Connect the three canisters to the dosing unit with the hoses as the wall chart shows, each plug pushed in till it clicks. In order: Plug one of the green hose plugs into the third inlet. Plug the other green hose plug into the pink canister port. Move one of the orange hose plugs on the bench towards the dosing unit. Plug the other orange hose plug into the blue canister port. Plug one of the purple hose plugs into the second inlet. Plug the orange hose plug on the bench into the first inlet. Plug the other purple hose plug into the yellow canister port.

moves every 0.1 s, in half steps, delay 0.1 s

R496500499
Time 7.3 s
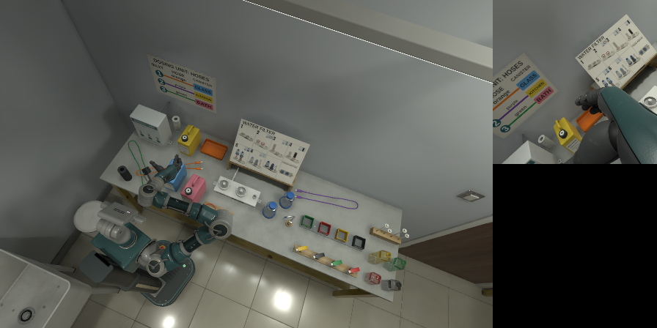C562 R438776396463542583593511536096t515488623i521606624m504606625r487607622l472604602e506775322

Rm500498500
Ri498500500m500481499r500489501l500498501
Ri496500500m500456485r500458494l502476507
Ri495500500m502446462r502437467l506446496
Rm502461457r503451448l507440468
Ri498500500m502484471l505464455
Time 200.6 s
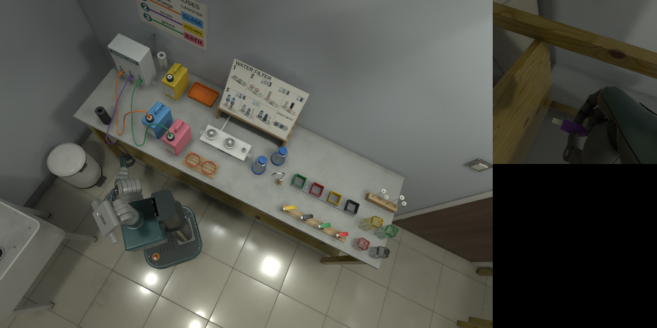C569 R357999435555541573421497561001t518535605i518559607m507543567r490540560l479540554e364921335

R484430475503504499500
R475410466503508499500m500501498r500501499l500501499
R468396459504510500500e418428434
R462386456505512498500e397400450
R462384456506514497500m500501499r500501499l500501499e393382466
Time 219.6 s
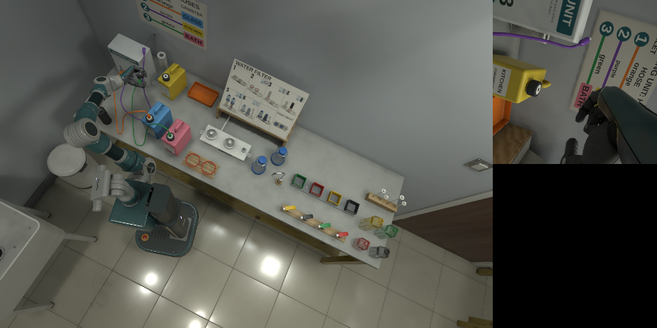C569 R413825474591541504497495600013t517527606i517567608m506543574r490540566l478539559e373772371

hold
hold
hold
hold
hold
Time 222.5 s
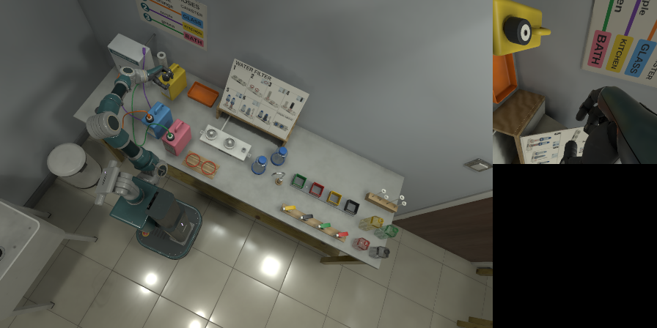C569 R449823471584549475530496595018t517523606i517570608m506543574r490540566l478539559e392771379

B491500429
B491500436
B493500446
B495500460
R499498497 B497500475
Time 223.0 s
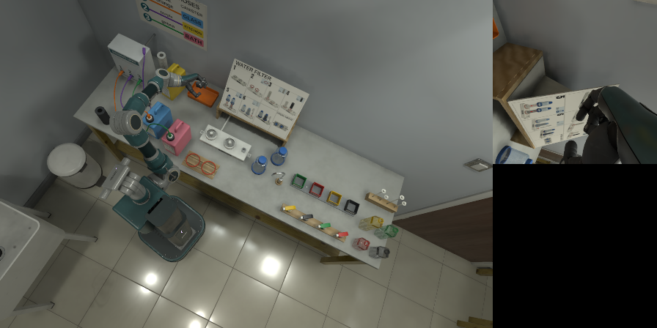C569 R490822459576549456552496585018t517523606i517570608m506543574r490540566l478539559e415771384

B498500490
hold
hold
hold
hold
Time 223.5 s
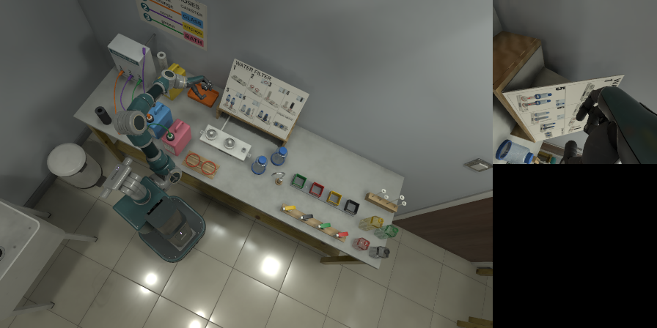C569 R492822458575548455553496584018t517523606i517570608m506543574r490540566l478539559e416771384

R499498497
R486498501504504505500
R471496507508510511500
R455496516514516517500
R443498521519518520500
R432498528526522523500
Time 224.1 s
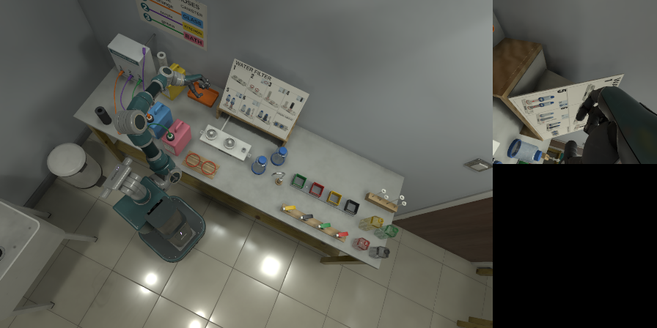C569 R487822460569556453559495581018t517523606i517570608m506543574r490540566l478539559e417771385

R424496533533526527500
R423496535536526529500e503508520
R424496533539524529500e499506513
R428496535541522525500e492508510
R428498535544520524500
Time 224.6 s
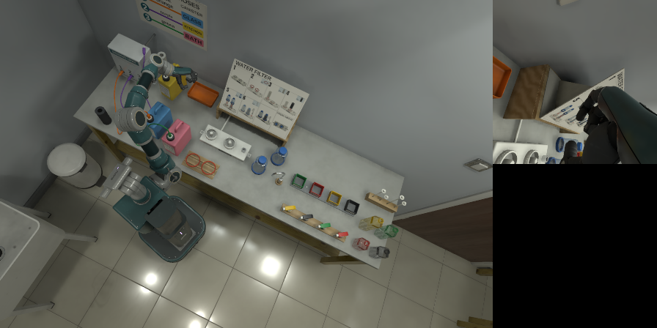C569 R465823470541584463578489562018t517523606i517570608m506543574r490540566l478539559e415773389

R428498535545520523500
R428498535545518523500
R427498537546516521500e479510500
R429500538546516521500e496502500
R428500540546516521500e500500500
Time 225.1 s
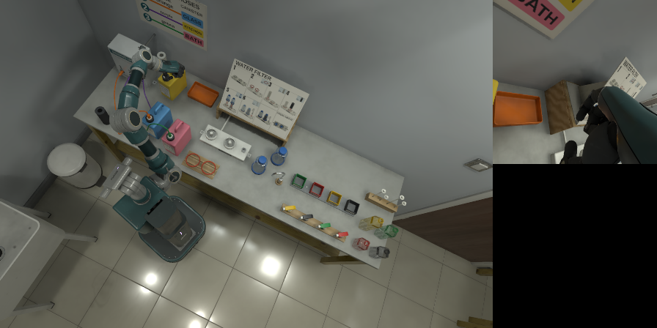C569 R445823482520598495589484543018t517523606i517570608m506543574r490540566l478539559e410775388

R425502541546516521500e503502504
R421502543547516519500e493508508
R419502547547516519500e489514512
R416504549545514518500e479522518
R415506551543514517500e472530526
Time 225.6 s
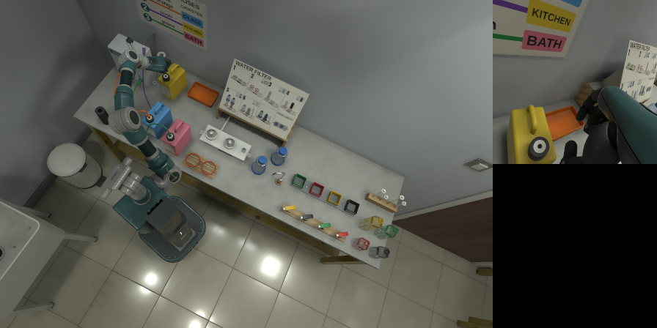C569 R425824496506594533596486523018t517523606i517570608m506543574r490540566l478539559e408778390

R411506553544514515500e460542531
R412508556542512514500
R419512551536510513500
R434514541530510512500
R455514528523508508500e479542530
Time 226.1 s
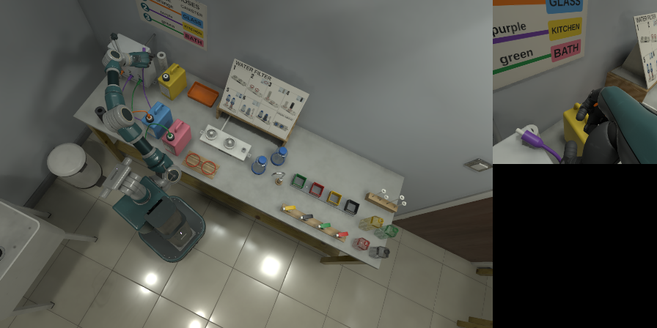C569 R404826510501579561599491509018t517523606i517570608m506543574r490540566l478539559e399788396

R470514518518504505500e488528521
R487508507510502503500
hold
R500498496
hold
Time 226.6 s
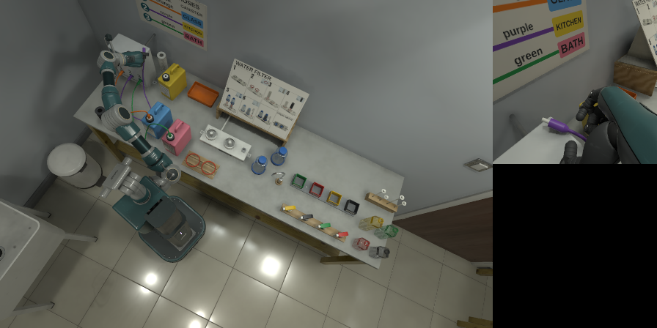C569 R397829516501571571600495503018t517523606i517570608m506543574r490540566l478539559e395794400

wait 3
R499498497
hold
R500498496
hold
hold
R505498503501500503500t500501500i500499500
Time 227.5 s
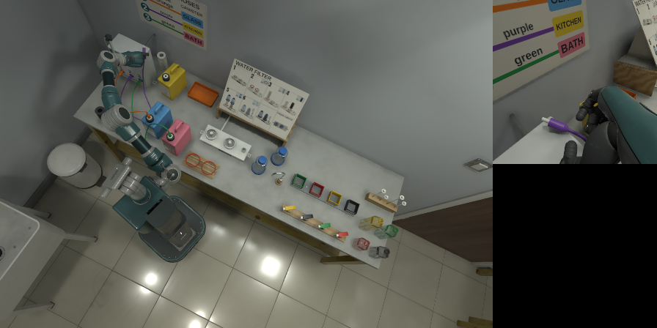C569 R397828516501571571600495504018t517523606i517570608m506543574r490540566l478539559e395794400

R511500513t500507498i501493497m500500499r500500498l501500499
R517506523502498505500t500502500i500498500m499500500r501500500l501500500
R518514529502496505500t500505499i501495499m500500499r500500499
R516520529502496505500t501512496i502489495m500500497r500501498l500501498
R511526525502496505500t500499500i500499500m500500501r500501500l500500501
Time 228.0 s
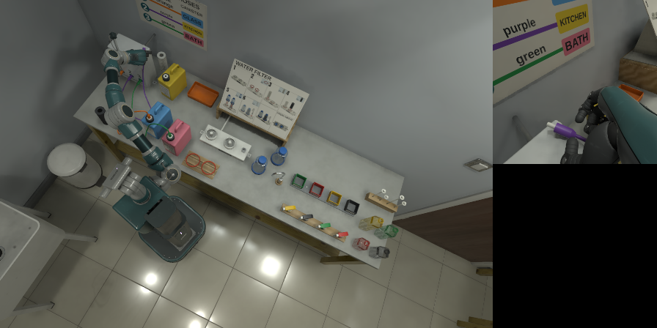C569 R401831522497570571600499505006t518532605i519562605m506543573r490540565l479539558e398795405

R505528519t500495502i499505502r500500501l500500501
R503526511m500500502
R501520507e492526514
R500514504e490524510
hold
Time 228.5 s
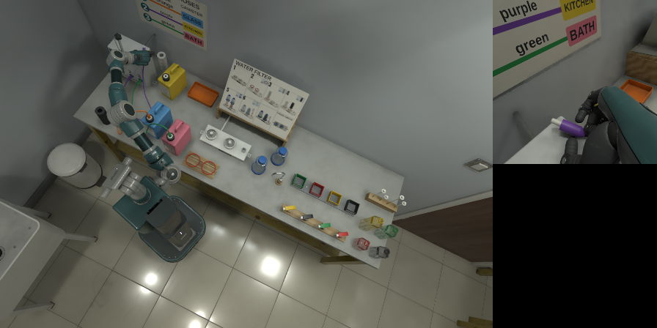C569 R401837526495570572600500506013t518527606i518567607m506543574r490540566l479539559e397800408

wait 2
Rt500503500i500498500
Rt500502499
Rt500510496i501491496m500500498r500500498l500500498
Rt501518492i503484492m500500497r500500497
Rt502522489i504481489m500500497r500500497l501500497
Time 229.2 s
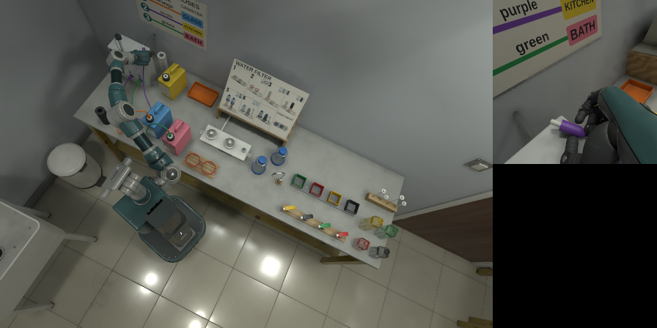C569 R401837526495570572600501507004t518533604i518561605m506544572r490540565l478539558e397800408

R499500497t502518491i503485492m500500497r500500497
Rt501514494i502489495m500500497r500500497l501501498
Rt501509496i502491497m500500497r500500497l501501498
Rt501511495i502489496m500500497r500500497l500500498
Rt502518490i503483491m500500497l500500498
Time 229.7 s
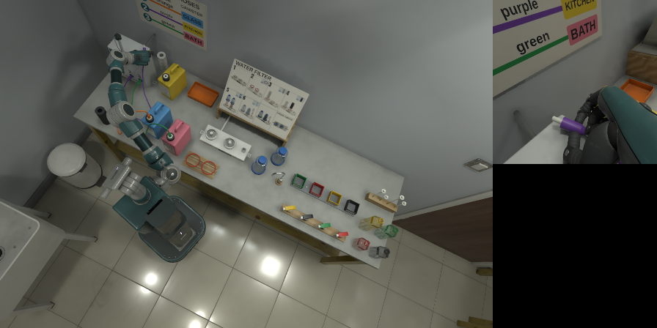C569 R401837526495570572600501507002t518536605i519560606m506544568r490540561l479540555e397800408

Rt502520488i503481488m500500497r500501497l500500498
Rt503521488i504479488m500500497l500501498
hold
Rr499501499l500501499
hold
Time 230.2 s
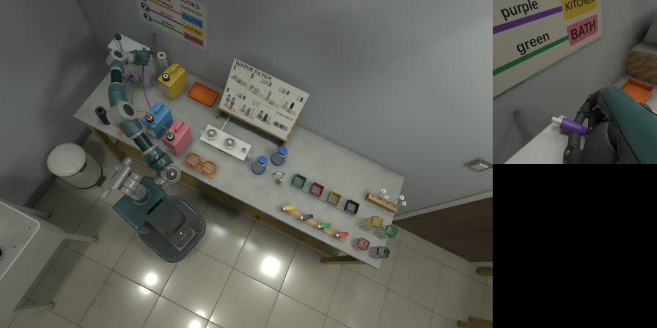C569 R401837526495570572600500507001t518536605i518560607m506544563r490541557l478541552e397800408

R502500497
R501488489500504496500t503521487m500501499r500502499l500501499
R501474478498508492500
R504454463499514490500
R512446449498522495500
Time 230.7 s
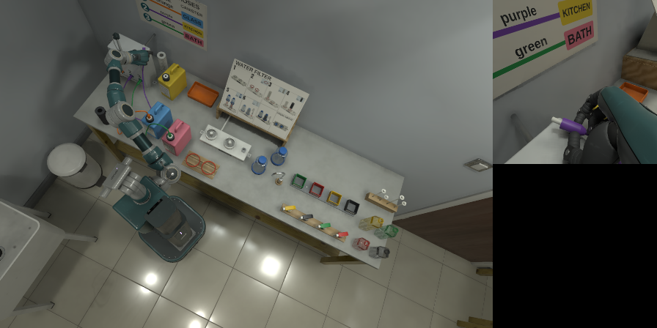C569 R401835524500571571600497503001t518536605i518560607m506545562r490543556l478542551e396800407

R524466428498536499500
R534496414497546505500e489488478
R538516411497550510500e500484484
R538524416494552515500e510486494
R535526425493552521500e510494503
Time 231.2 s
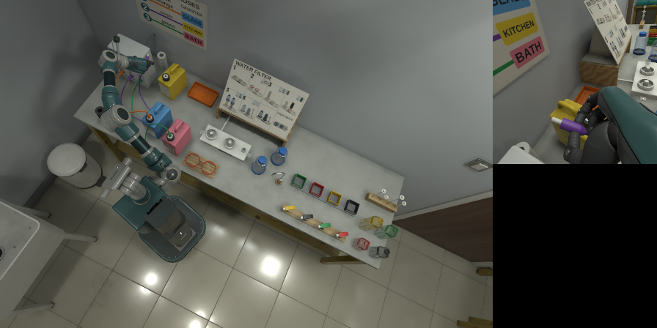C569 R409831505522572565595500469001t518536605i518560607m506545562r490543556l478542551e394796400

R532526433492550527500e513494510
R532524442491546534500
R531520448489544537500
R529516456489540540500
R526516462490538543500
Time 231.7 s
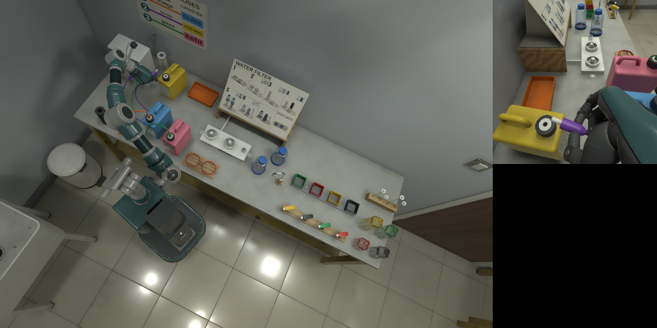C569 R417838488523585548569521430001t518536605i518560607m506545562r490543556l478542551e401790401

R524514465492534548500
R524510470491530550500i505480486
R523506474492528551500
R521506479491526552500
R519504483493524553500
